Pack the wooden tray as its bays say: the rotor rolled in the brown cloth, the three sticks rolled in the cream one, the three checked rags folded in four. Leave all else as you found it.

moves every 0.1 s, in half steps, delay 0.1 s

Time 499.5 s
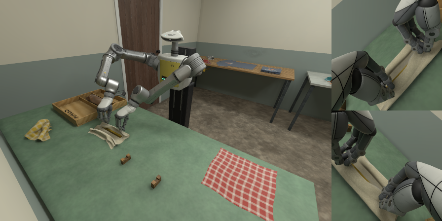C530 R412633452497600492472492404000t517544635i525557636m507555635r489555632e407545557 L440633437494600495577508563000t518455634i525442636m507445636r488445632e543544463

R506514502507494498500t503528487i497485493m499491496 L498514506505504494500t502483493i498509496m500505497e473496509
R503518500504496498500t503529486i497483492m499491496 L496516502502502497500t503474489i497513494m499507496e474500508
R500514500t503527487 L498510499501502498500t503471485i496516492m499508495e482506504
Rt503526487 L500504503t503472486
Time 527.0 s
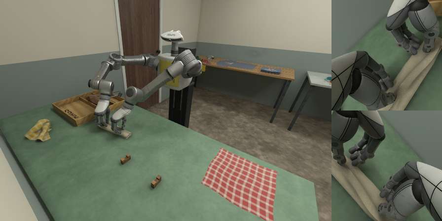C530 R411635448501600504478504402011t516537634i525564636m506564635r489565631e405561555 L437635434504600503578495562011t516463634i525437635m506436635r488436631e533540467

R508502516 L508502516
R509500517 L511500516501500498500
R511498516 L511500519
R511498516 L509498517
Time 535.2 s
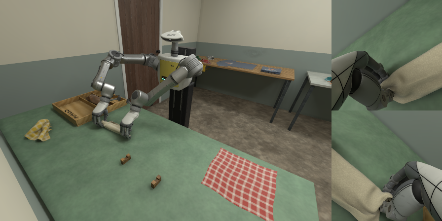C530 R402642455499600499455499411005t517541632i524562634m507563634r489562632e403556558 L448641430500600499548501587007t518457631i524434634m507435634r488435632e539545464

Rt501513495i499490497m499494498 Lt500487496i499510497m500505499r500503500
Rt502522491i498486495m499492497 Lt502479491i498514495m500507498
Rt501519492r500498500 Lt501480492i498514495m499506498r500502500
Rt501517494i498488496m500495499 Lt501482492i499515495m499505498r500502500
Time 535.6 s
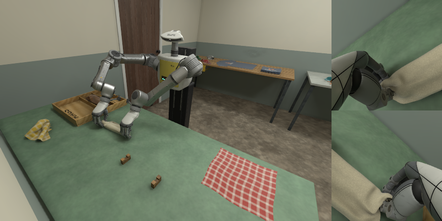C530 R402642455499600499455499411001t517542632i524560634m506560633r489558632e403556558 L448641430500600499548501588001t518454630i524436634m507439633r488438632e539545464

Rt501515494r500498500 Lt501482492i499515495m500505498
Rt501513496i499490497r500498499 Lt501483493m500505499r500502500
Rt500509497i499492497m500496499r500498499 Lt501485494i498514495r500502500
Rt500505499i500494499m500498500r500498500 Lt500488495i498513496r500502500
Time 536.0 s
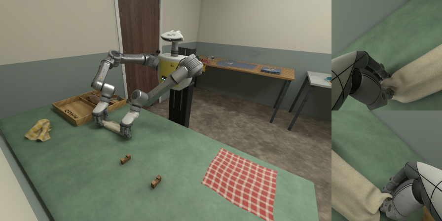C530 R402641455499600499455498411001t517541632i524559635m506559634r489556631e403556558 L448641430500600499548501588000t518454631i525436635m506440634r488440632e539545464

Rt500502500i500496499 Lt500491497i498511497m500504499r500502500
Rt500501500m500499500 Lt500494499i498509498m500502500
Rt500501500i500498499r500499500 Lt499497500i499507498r500502500
Rt499500500i500498500 Lt499499500i499506498
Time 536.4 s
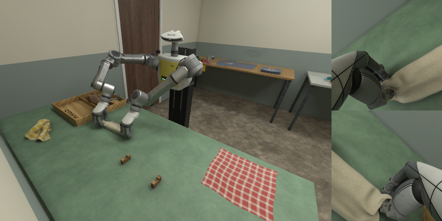C530 R402641455499600499455498411003t517540633i525558635m506559635r489554632e403556558 L448641430500600499548501588000t518455632i525437635m506441634r488443632e539545464

Rt500504499i499496499m500498499 Lt500494498i499508497m500503499
Rt501514496i498491497m500495498 Lt501484494i498514496m500505498
Rt502524490i497485494m500492497 Lt502476489i497518493m500507497
Rt503528488i497483493m500491496r500499500 Lt502476489r500501500
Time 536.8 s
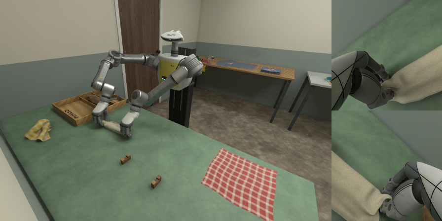C530 R402641455499600499455498411001t517540633i525558635m506558635r489554632e403556558 L448641430500600499548501588000t518455632i526438636m506442634r488444632e539545464

Rt503528488 Lt502476489i496518493m500507497
Rt503528487i496482492m499491496r500498500 Lt502476489m500507497r500501500
Rt503529487m499490496 Lt502476488i497519492r500501500
Rt503529487i497481492 Lt502475488i498520492m500507497r500502500
Rt503529487 Lt502475488
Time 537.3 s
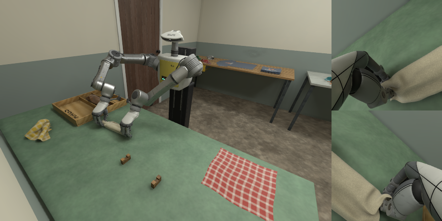C530 R402641455499600498455498411000t517541633i521559636m506556635r489552632e403556558 L448641430499600499548501587000t518455632i524437636m506443634r488445632e539545464

R499500502t503529487 Lt502475489
R500496503t503530487i501480491m499491496 L502498501t503475488m499508496
R500492503t503530487 L502492501t503475488
R500490503t503530487i499479491 L500490503500500500500t503475488i497521492
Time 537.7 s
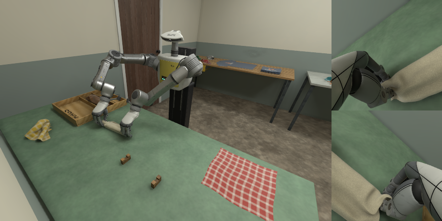C530 R402641455499600499455499411000t517541634i524558636m506556636r489551632e403556558 L448641430500600499548501588000t518454633i524437636m507443634r488447632e539545464

R502486501t503530486 L500488503t503475488
R502484501t504530486m500489494 L500486503t503475488e492494504
R500486503t504530486 L500486503t503474488i499521491r500501500e492494504
R502486504t504530486 L500486503t503474488e495494504
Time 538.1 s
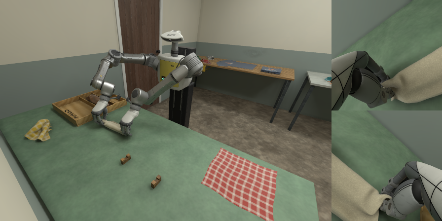C530 R402639454499600499455499411000t517541634i526557636m507556636r489551632e403555558 L448638430499600499548501587000t518455633i523438636m506444634r488447632e539543464

R502486504t504531486 L502486501t503474488m499508497e495494504
R500486503t504531486 L502486501t503474488
R500488503t504531486e505500494 L500488503t503474487
R500488503t504531486 L500488503t503474487m500509496r500501500
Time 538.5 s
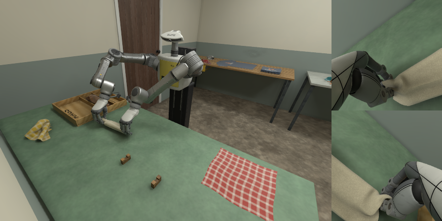C530 R402636455499600499455499411000t517541634i526557636m507556636r489551632e403553559 L448636430499600499548501588000t518454633i529440636m505444635r488448632e539541465

R502486501t504531486 L500488503t503474487
R502486501t504531486 L500486503t503474487
R500486503t504531486 L500486503t503474487
R502486504t504531486 L502486501t503474487
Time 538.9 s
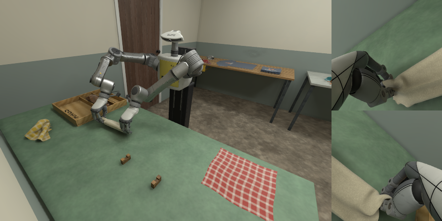C530 R402634454499600499455499411000t517541634i526557636m507556636r489551632e403552559 L448634430499600499548501588000t518454633i529440636m506445635r488448632e539540465

R502488504t504531486 L502488501t503474487
Rt504531486 Lt503474487
Rt504531486 L502496504t503474487
Rt504531486 Lt503474487
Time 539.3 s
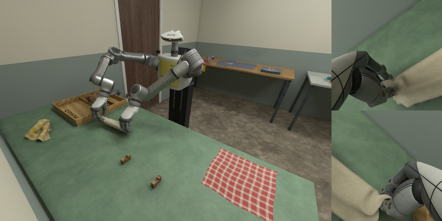C530 R402632455499600499455498411000t517541634i526557636m507556636r489551632e403551559 L448632430499600499548501588000t518454633i529440636m506445635r488448632e540539466

Rt504531486 Lt503474487
Rt504531486 Lt503474487
Rt504531486 Lt503474487
Rt504531486 Lt503474487
R503496502t504531486 Lt503474487
Rt504531486 Lt503474487
Rt504531486 Lt503474487
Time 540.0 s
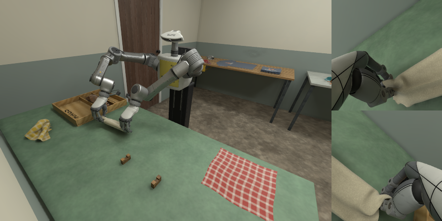C530 R402632454499600499455499411000t517541634i526557636m507556636r489551632e403551559 L448632430500600499548501588000t518454633i529440636m506445635r488448632e540539466

Rt504531486 Lt503474487
Rt504531486 Lt503474487
R505494514499502502500t504531486 L503494512t503474487
R508488529t504531486 L508488526499502502500t503474487
R512482537t504531486 L510482533t503474487
R512480540500502500500t504531486 L510482536499502502500t503474487
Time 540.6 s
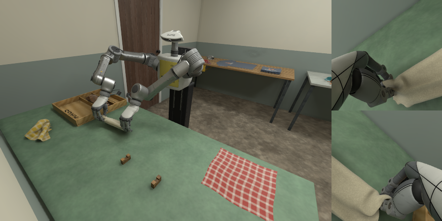C530 R403632457499600498455498411000t517541634i526557636m507556636r489551632e402547561 L449632432499600498549502587000t518454633i529440636m506445635r488448632e541538466

R512484540500502500500t504531486 L510484536500504500500t503474487
R512486537499502502500t504531486 L510488536500504500500t503474487e505488504
R512488537t504531486 L509488535t503474487e502488504
R512488540500502500500t504531486 L512488534498504499500t503474487e503492502
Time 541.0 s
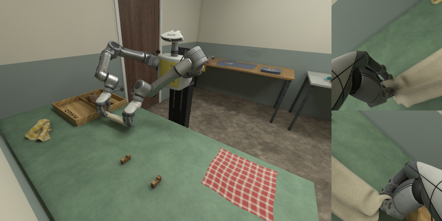C530 R405629465498600497454496412000t517541634i526557636m507557636r489551632e401540566 L451629440498600498551503586000t518454633i529440636m506445635r488448632e544535466

R515488539500504500500t504531486 L510488536t503474487e506492502
R513488538500504500500t504531486 L510490536500504500500t503474487e503492502
R512490540t504531486 L510490533t503474487
R512490540500502500500t504531486 L510490533500504500500t503474487
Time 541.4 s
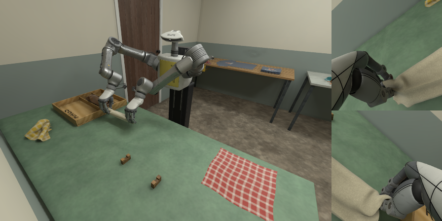C530 R408626472498600496451495413000t517541634i526557636m507557636r489551632e400534570 L453627447498600497553504585000t518454633i529440636m506445635r488448632e546533467

R512490540500504500500t504531486i495479491 L509490535499504502500t503474487
R513490538t504531486 L510490536499504502500t503474487
R513490538500504500500t504531486 L512490534500504500500t503474487
R513490538t504531486m498489495 L510490533500504500500t503474487
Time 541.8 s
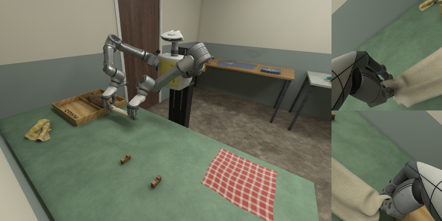C530 R410625480497600495450495414000t517542634i523558637m507556636r489551632e399529575 L455625454497600496555505583000t518453633i529440636m506445635r488448632e549531467

R513490538502504501500t504531486i497478490 L509490535500504500500t503474487e498490506
R512492540t504531486e503484512 L510492536500504500500t503474487
R514492541500504500500t504531486 L510492536500504500500t503474487
R515492539t504531485i494480491 L510492533t503474487
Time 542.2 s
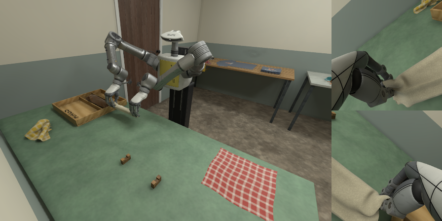C530 R413623488497600495448494415000t517541634i526556636m505556636r489551632e399525579 L457623461497600496557505582000t518453633i529440636m506445635r488448632e550529468

R513492538500502500500t504531485 L510492533500504500500t503474487
R513494538500504500500t504531485 L509492535t503474487
R513494538t504531485 L509494535500504500500t503474487
R515494539502502501500t504531485 L509494535500504500500t503474487
